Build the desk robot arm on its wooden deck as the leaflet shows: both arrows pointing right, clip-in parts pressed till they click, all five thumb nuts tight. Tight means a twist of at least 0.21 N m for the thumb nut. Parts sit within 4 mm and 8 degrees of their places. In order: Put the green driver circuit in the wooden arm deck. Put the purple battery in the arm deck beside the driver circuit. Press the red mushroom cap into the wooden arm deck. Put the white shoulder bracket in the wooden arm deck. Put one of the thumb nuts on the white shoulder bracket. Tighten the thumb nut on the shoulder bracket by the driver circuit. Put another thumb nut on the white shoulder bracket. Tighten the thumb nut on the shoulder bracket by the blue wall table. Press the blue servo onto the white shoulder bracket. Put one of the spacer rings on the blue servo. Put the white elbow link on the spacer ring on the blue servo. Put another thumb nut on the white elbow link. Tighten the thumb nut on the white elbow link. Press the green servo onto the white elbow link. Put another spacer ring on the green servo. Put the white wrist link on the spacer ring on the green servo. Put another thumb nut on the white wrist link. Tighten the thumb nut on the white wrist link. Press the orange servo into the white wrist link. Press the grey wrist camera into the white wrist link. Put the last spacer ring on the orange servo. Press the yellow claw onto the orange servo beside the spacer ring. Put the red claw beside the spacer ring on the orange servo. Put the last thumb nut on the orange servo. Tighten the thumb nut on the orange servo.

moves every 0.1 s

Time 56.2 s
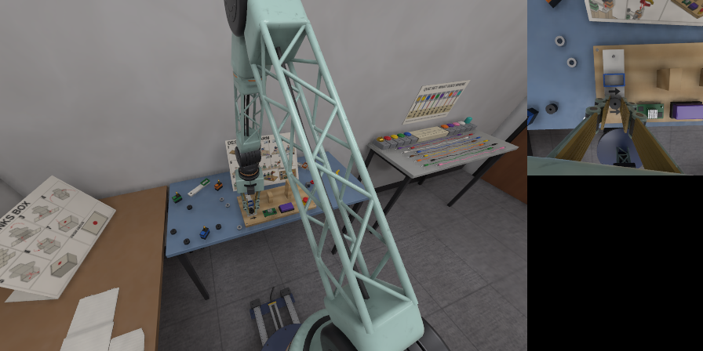C542 R487692401500600500599500516026e501495368

hold
hold
R500503499499517500500
R500502499499534500500
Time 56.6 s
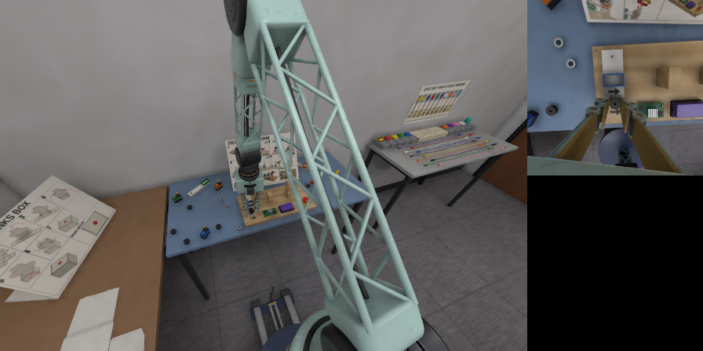C542 R487692401500600500600500507026e501495368

R500502499500542500500
R500502499500542500500
R500502499499542501500
R499502499499542500500
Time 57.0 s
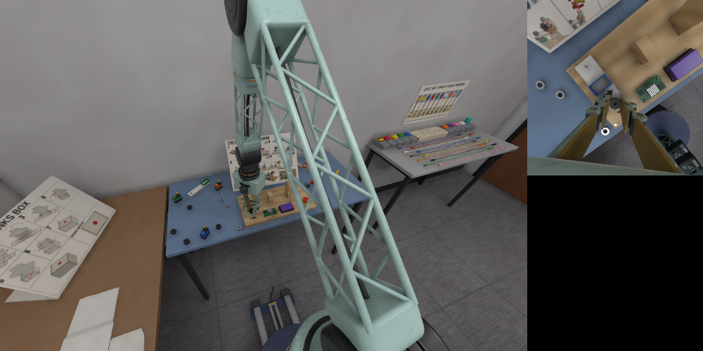C542 R487692401500600500585500448026e501495368

R499502499500542500500
R499502499500542500500
R499502499499542502500
R499502499500543500500
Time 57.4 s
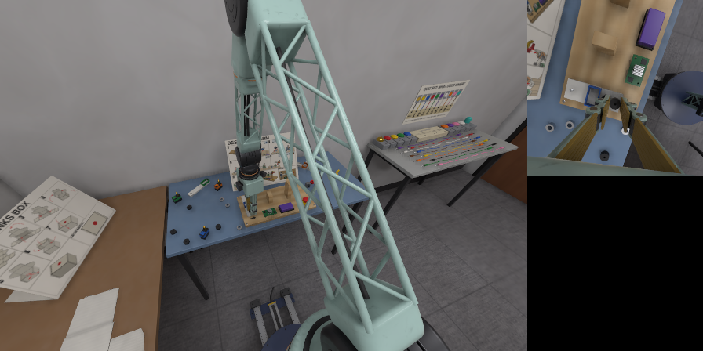C542 R487693401499600499539500408026e502495368

R499502499501542499500
R499502499500542501500
R498501500499542504500
R499501500500543501500
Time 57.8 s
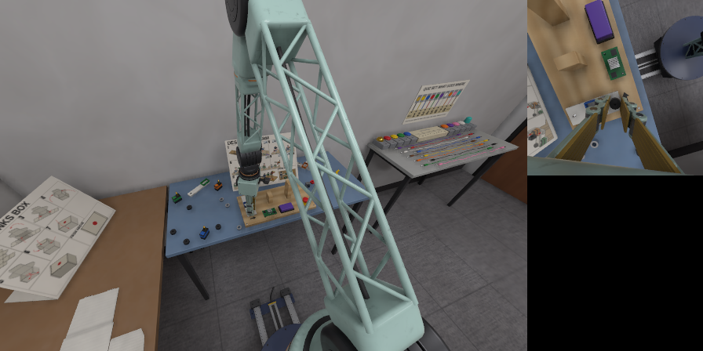C542 R487693400498600500478500403026e502495368

R499501500500542498500
R499501500499541500500
R498501500500542503500
R499501500501543500500
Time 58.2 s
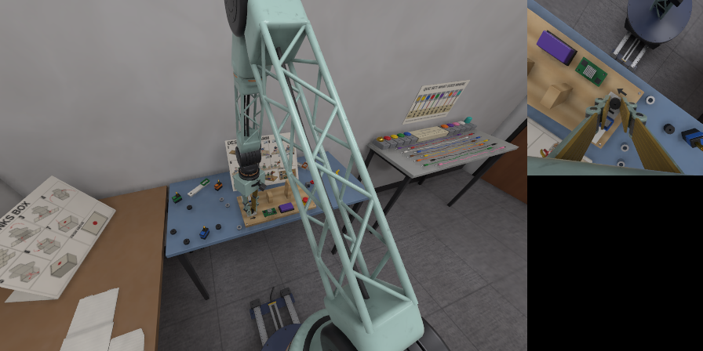C542 R487693400499600500425500434026e501495368

R499501501500542500500
R499501500499542501500
R499501501500542500500
R499501501500542500500
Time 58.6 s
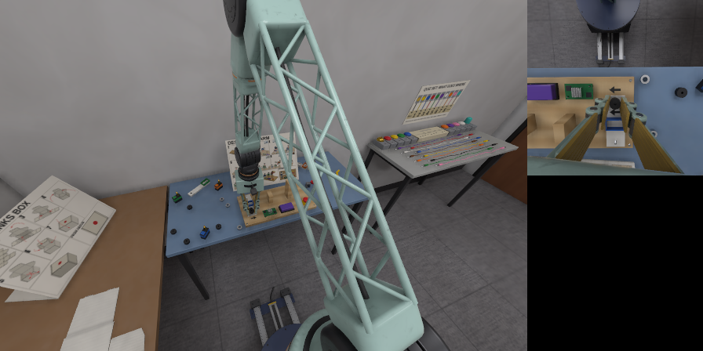C542 R487693401501600500401501490026e501495368

R499501501500542501500
R499501501500542500500
R500501501501542501500
R500501501500543501500
